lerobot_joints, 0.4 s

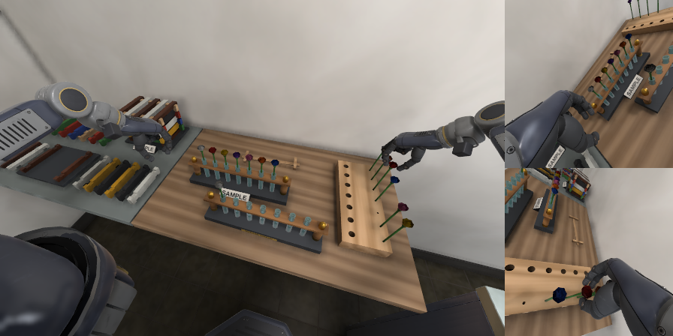R joints 37 86 -78 35 111 -77 -65, 654 -293 177, 0 1 -100, 51 86 0, 23, tips 15 28 124, 24 64 125, 6 67 125, -10 40 65, -21 39 58. L joints 91 98 -87 94 113 -59 -26, 451 409 228, 0 0 -100, -91 42 0, 32, tips 14 -23 124, 24 -70 125, 6 -70 125, -10 -40 66, -22 -39 59. Torso joints 545. Base. Camera 111 22 626, 66 19 -73, 27 -96 0
{"right_j1.pos": 37.0, "right_j2.pos": 86.2, "right_j3.pos": -77.7, "right_j4.pos": 35.1, "right_j5.pos": 111.2, "right_j6.pos": -76.9, "right_j7.pos": -65.1, "right_grip.pos": 24, "right_thumb_x.pos": 15.3, "right_thumb_y.pos": 27.5, "right_thumb_z.pos": 124.1, "right_index_x.pos": 24.1, "right_index_y.pos": 64.4, "right_index_z.pos": 125.2, "right_middle_x.pos": 6.4, "right_middle_y.pos": 66.6, "right_middle_z.pos": 124.8, "right_ring_x.pos": -9.5, "right_ring_y.pos": 40.3, "right_ring_z.pos": 64.8, "right_little_x.pos": -21.4, "right_little_y.pos": 39.4, "right_little_z.pos": 58.3, "left_j1.pos": 91.4, "left_j2.pos": 98.0, "left_j3.pos": -86.8, "left_j4.pos": 94.1, "left_j5.pos": 113.4, "left_j6.pos": -58.6, "left_j7.pos": -26.0, "left_grip.pos": 33, "left_thumb_x.pos": 14.4, "left_thumb_y.pos": -23.4, "left_thumb_z.pos": 124.3, "left_index_x.pos": 24.0, "left_index_y.pos": -70.3, "left_index_z.pos": 125.0, "left_middle_x.pos": 6.1, "left_middle_y.pos": -70.3, "left_middle_z.pos": 125.4, "left_ring_x.pos": -9.9, "left_ring_y.pos": -39.8, "left_ring_z.pos": 65.6, "left_little_x.pos": -21.6, "left_little_y.pos": -39.0, "left_little_z.pos": 59.2, "t1.pos": 544.5, "forward.pos": 0.0, "left.pos": 0.0, "turn_left.pos": 0.0}

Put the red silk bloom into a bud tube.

{"right_j1.pos": 39.9, "right_j2.pos": 90.0, "right_j3.pos": -79.0, "right_j4.pos": 45.4, "right_j5.pos": 112.4, "right_j6.pos": -75.6, "right_j7.pos": -55.3, "right_grip.pos": 21, "right_thumb_x.pos": 15.2, "right_thumb_y.pos": 28.9, "right_thumb_z.pos": 123.8, "right_index_x.pos": 23.9, "right_index_y.pos": 63.4, "right_index_z.pos": 124.9, "right_middle_x.pos": 6.4, "right_middle_y.pos": 66.3, "right_middle_z.pos": 124.5, "right_ring_x.pos": -9.5, "right_ring_y.pos": 40.4, "right_ring_z.pos": 64.7, "right_little_x.pos": -21.3, "right_little_y.pos": 39.3, "right_little_z.pos": 58.2, "left_j1.pos": 91.4, "left_j2.pos": 98.1, "left_j3.pos": -86.7, "left_j4.pos": 94.1, "left_j5.pos": 113.5, "left_j6.pos": -58.6, "left_j7.pos": -26.0, "left_grip.pos": 33, "left_thumb_x.pos": 14.1, "left_thumb_y.pos": -23.2, "left_thumb_z.pos": 124.3, "left_index_x.pos": 24.0, "left_index_y.pos": -70.3, "left_index_z.pos": 125.0, "left_middle_x.pos": 6.1, "left_middle_y.pos": -70.4, "left_middle_z.pos": 125.3, "left_ring_x.pos": -9.9, "left_ring_y.pos": -39.9, "left_ring_z.pos": 65.1, "left_little_x.pos": -21.4, "left_little_y.pos": -39.0, "left_little_z.pos": 59.2, "t1.pos": 543.8, "forward.pos": 0.1, "left.pos": 0.0, "turn_left.pos": 0.0}
